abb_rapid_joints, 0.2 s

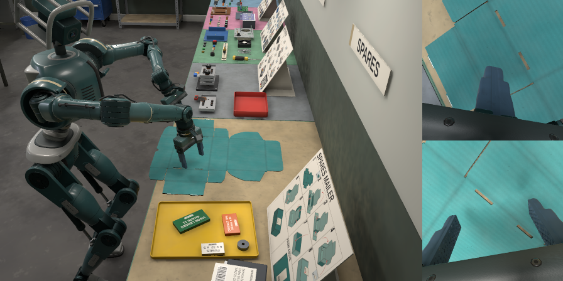R joints 103 26 -121 90 -84 60 -82, 528 -124 58, 16 3 -99, -60 -79 -12, 85. L joints 83 53 -95 125 -127 73 34, 460 172 85, 49 -6 -87, -62 -72 -30, 0. Torso joints 350. Base. Camera 691 -1364 944, -6 84 -54, 100 7 0
T_ROB_R: MoveAbsJ [103.3,26.3,-120.8,89.6,-84.3,59.7,-81.9], vmax, fine, tool0;
T_ROB_R: g_MoveTo 85.0;
T_ROB_L: MoveAbsJ [83.4,52.8,-94.9,125.0,-127.3,73.0,33.8], vmax, fine, tool0;
T_ROB_L: g_MoveTo 0.0;
Set_torso [350.4];
Set_base [0.0,0.0,0.0];

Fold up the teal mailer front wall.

T_ROB_R: MoveAbsJ [98.6,19.5,-117.5,81.8,-76.2,66.9,-106.6], vmax, fine, tool0;
T_ROB_L: MoveAbsJ [78.8,48.9,-91.8,133.2,-130.7,80.8,61.0], vmax, fine, tool0;
Set_torso [352.1];
Set_base [-0.1,0.0,0.0];
